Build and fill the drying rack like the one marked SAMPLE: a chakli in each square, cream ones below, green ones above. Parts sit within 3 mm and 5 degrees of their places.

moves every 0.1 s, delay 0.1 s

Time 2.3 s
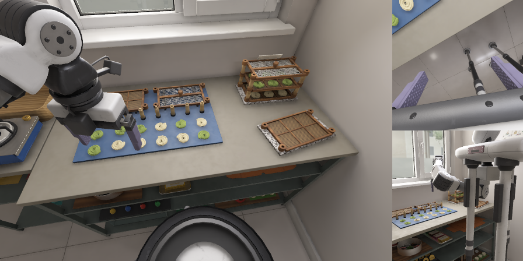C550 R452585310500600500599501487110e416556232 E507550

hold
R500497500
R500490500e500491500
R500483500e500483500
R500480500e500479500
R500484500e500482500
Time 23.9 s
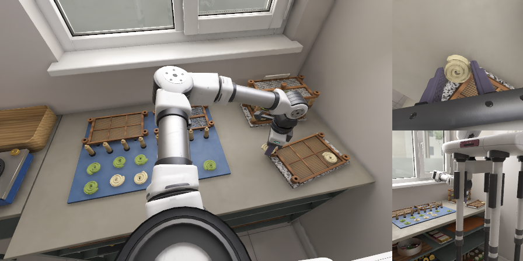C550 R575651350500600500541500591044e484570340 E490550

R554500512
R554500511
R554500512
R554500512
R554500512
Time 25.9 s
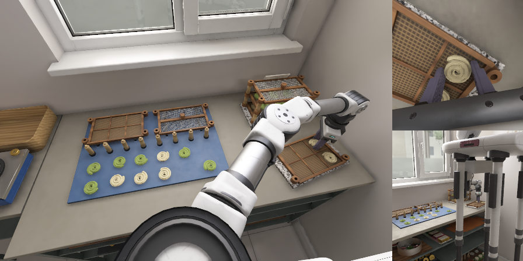C550 R630659361500600500541500591045e548586325 E490550

hold
R500501500500500500505
hold
hold
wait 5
R499490500
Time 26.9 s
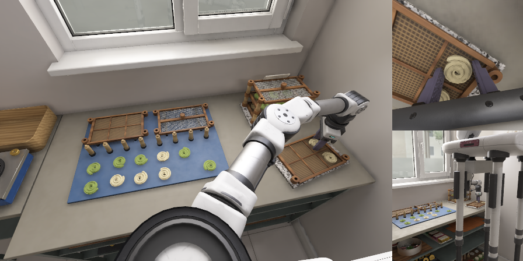C550 R630660361500600500541500591049e548587324 E490550

R497481500
R488482498
R477489495
R463493493
R452496489500500500508
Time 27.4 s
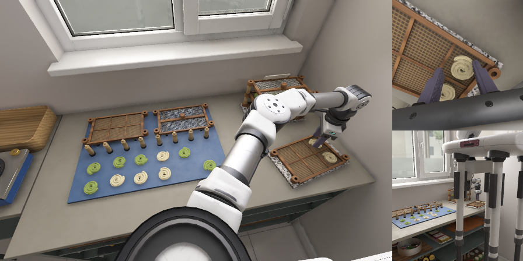C550 R625653360500600500541500591049e540581330 E490550

R446498488
R444499488499500500500
R444500488
R445500488
R445500488
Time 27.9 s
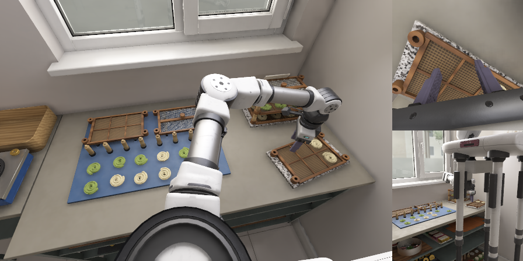C550 R597652355501600501541499591057e508575340 E490550

R444501488
R444502488
R445502488
R445501489
R445501489
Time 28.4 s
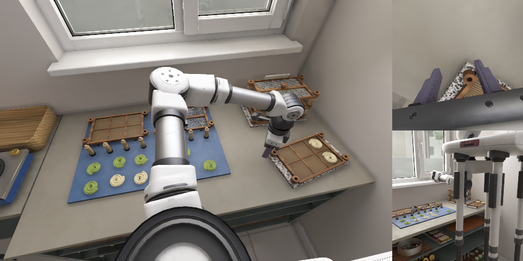C550 R567652349501600501541499591057e479570339 E490550

R445501488
R446501488
R446501489
R445501489
R445502488
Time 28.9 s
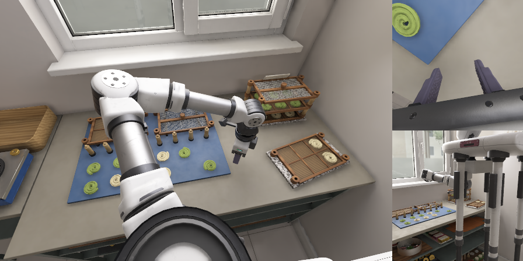C550 R538652343501600501541499591057e452566328 E490550

R446502488
R446501488
R446500489
R446501489
R445501488
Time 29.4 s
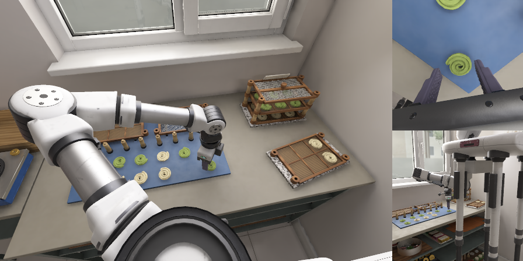C550 R509653337501600501541499591057e428562308 E490550

R445502488
R446502489
R449504489e479498450
R454506490
R466509493
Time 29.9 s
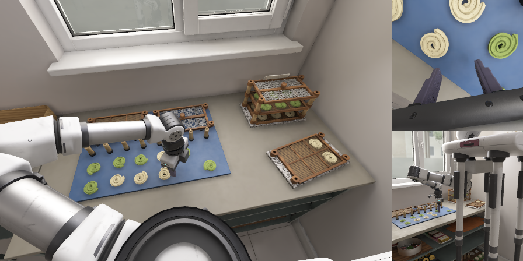C550 R480654331500600500541500591057e413558281 E490550

R478510496
R490507498
hold
hold
hold
R500504500
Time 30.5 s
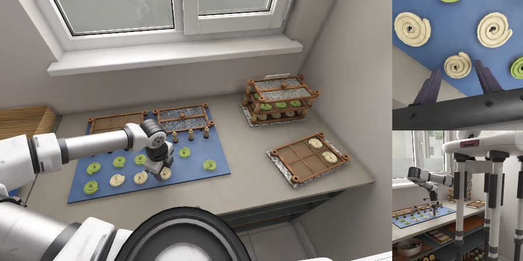C550 R469658329500600500541500591057e410559272 E490550

R500507500
R500508501
R500507500
R500504500
hold
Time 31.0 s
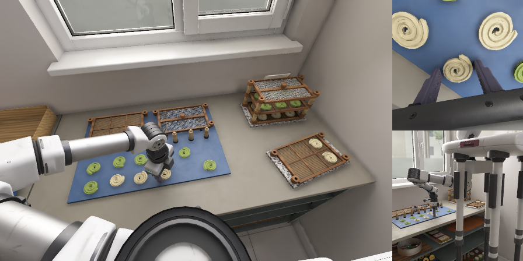C550 R469661329500600500541500591057e410561273 E490550

hold
R500500500500500500487
hold
hold
hold
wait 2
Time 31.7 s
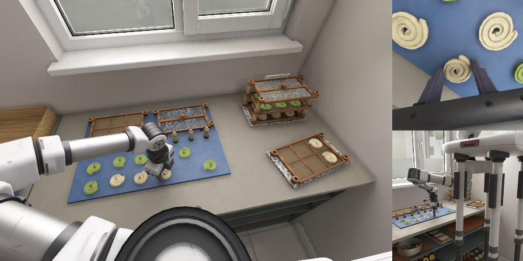C550 R469661329500600500541500591047e410561273 E490550

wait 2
R501492500
R504484500
R514485501
R526491502
R540495503
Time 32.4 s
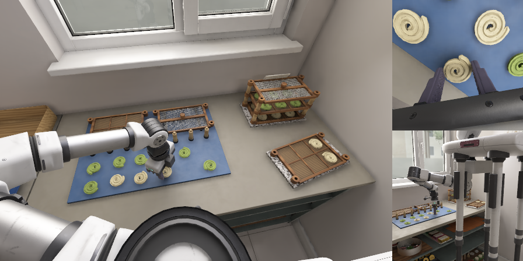C550 R472656329500600500541500591046e411558274 E490550

R550495503
R554496503
R554497503
R554498504
R554498504
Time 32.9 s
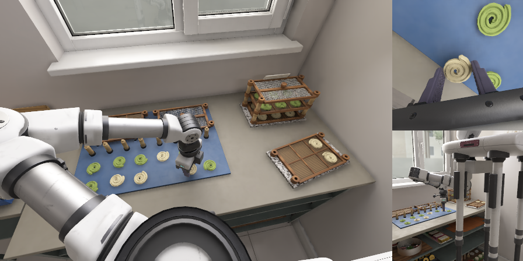C550 R497654331500600500541500591046e420560296 E490550

R554498503
R554498503
R554498504
R554498504
R555498504
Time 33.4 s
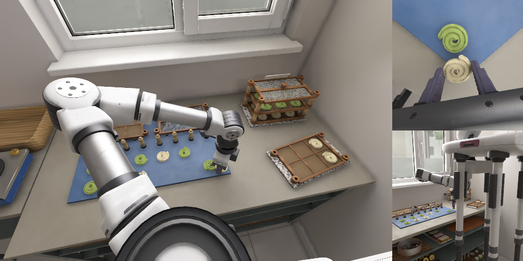C550 R526653332500600500541500591046e441564321 E490550

R554498504
R554499504
R554499504
R554498503
R554498503
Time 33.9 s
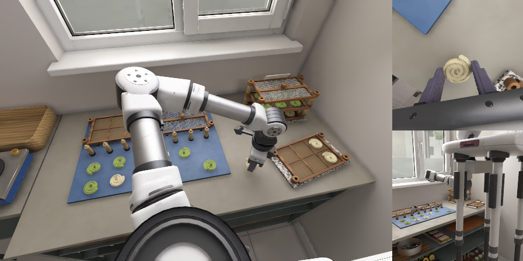C550 R556652334500600500541500591046e468568336 E490550

R554498504
R554499504
R554499504
R555500504
R555500504
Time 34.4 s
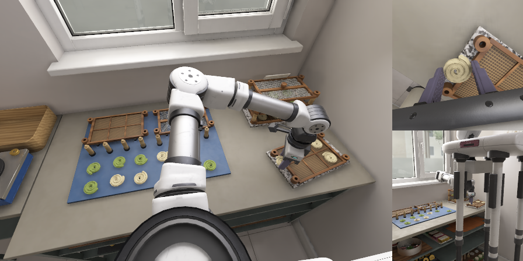C550 R585651335500600500541500591046e496572341 E490550

R554500504
R551500504
R547501503
R536502503
R523502502
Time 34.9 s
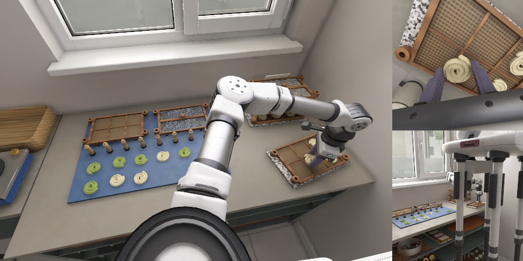C550 R613652337500600500541500591046e523576337 E490550

R511501502
hold
hold
hold
R500508500
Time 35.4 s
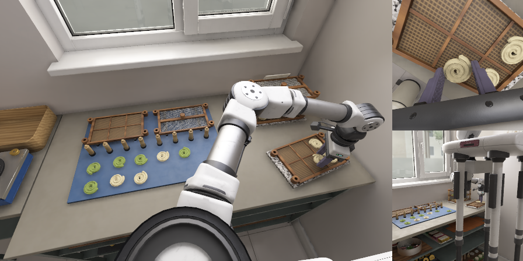C550 R619652337500600500541500591046e529577335 E490550

R500516500
R500518500
R500513500
R499508499
hold
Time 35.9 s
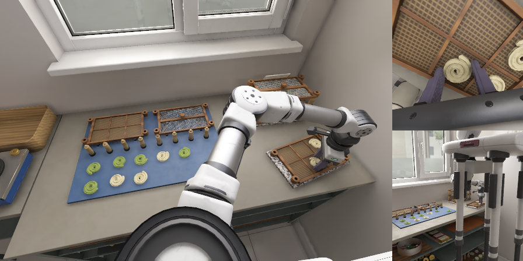C550 R619659337500600500541500591046e530581335 E490550

hold
R500501500500500500505
hold
hold
hold
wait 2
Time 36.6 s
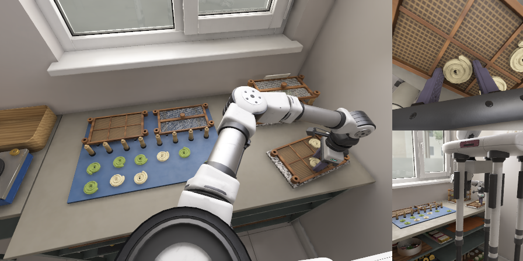C550 R619659337500600500541500591052e529581335 E490550

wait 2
R500489501
R497480501500499500500
R487481501500497500500
R475487501500495500500
R461490503500494500500
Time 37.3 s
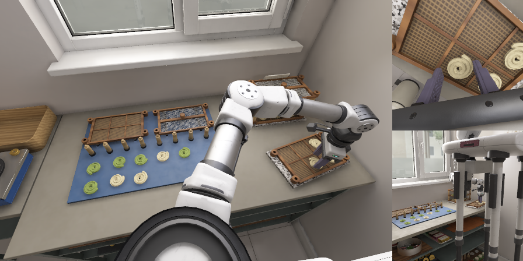C550 R615653338500600500538500592052e527577336 E490550

R450493503500493501506
R444495504500492501500
R442496504499492500500
R442497504499493500500
R442497503500493500500
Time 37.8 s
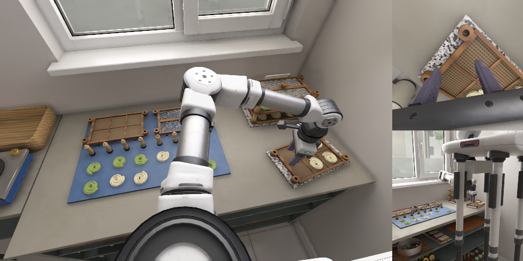C550 R588649340501600500525499597058e501571341 E490550

R443497503500492501500
R443496504499492501500e446495491
R443497504499493501500
R443497503500493500500
R443497503500493500500
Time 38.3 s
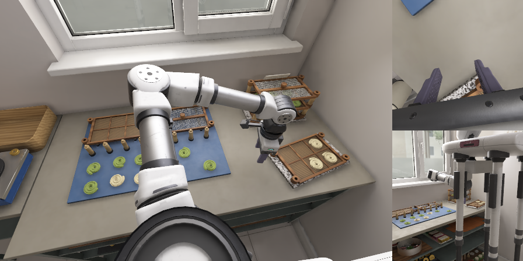C550 R557648342500600500512500599058e471567337 E490550

R443497504500493501500
R443497504499492501500
R443497504499492500500
R443496504500493500500
R444496503500493501500
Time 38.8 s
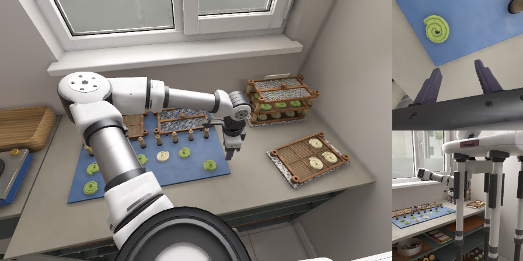C550 R526646344501600500498500600058e444563323 E490550

R444497503500492501500
R443497503500492500500
R443497504500493500500
R444497504500493500500
R444497504500493500500
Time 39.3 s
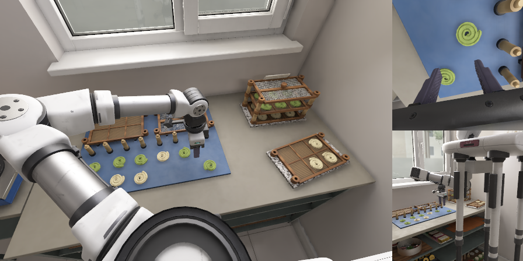C550 R496644346500600501484500599058e423560301 E490550

R444497504500492501500
R447501504500492501500
R453508503499493500500
R467521502499493500500
R481532501500493501500
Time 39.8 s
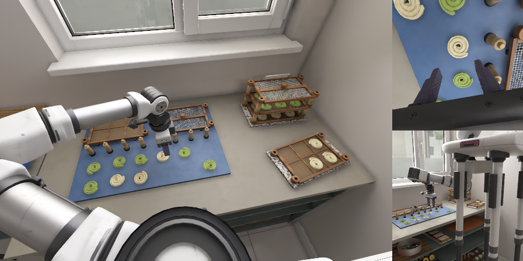C550 R468646349501600500471500596058e413560282 E490550

R493532501500495501500
R498524501500497500500
R500512500
R500504500501499500500
hold
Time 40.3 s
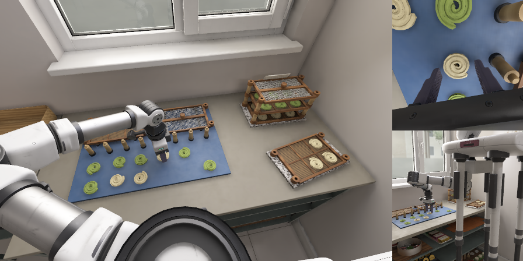C550 R465658349500600500464500593058e412567282 E490550

hold
R500503499
R500507499
R501508500
R501507500
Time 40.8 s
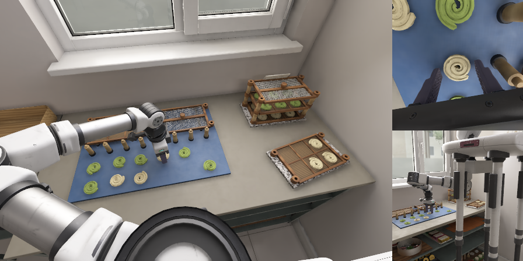C550 R465660349500600500464500593058e412567282 E490550

R500504500
hold
hold
R500500500500500500485
hold
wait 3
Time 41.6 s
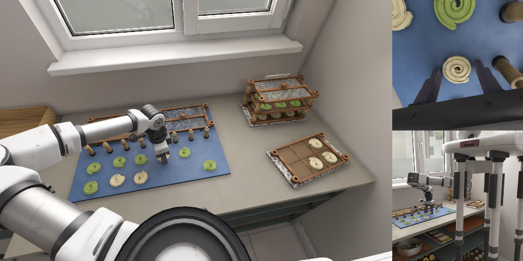C550 R465661349500600500464500593055e412569283 E490550

hold
hold
hold
R501491500
R503483500500499500500
R513484501500497500500e503495505
